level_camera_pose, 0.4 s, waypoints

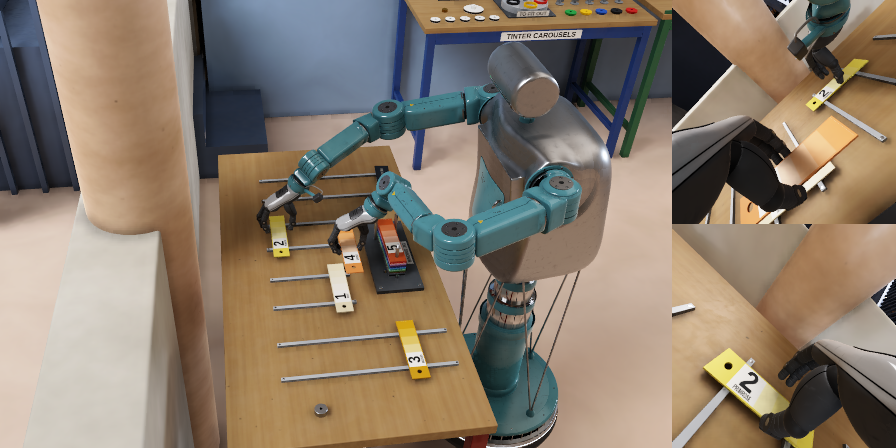R -134 1292 1655, 0 100 0, -99 0 -15, 51, tips 15 14 124, 21 80 125, 4 80 126. L 65 1229 1495, 0 100 0, 99 1 15, 40, tips 15 -19 124, 21 -73 126, 4 -74 125. Base. Camera 1333, 2 61 79, 100 -2 0
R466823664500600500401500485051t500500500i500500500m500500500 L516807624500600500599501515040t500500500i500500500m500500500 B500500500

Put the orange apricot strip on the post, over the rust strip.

L537800638500600500599500515025t501485497i500511498m500506499
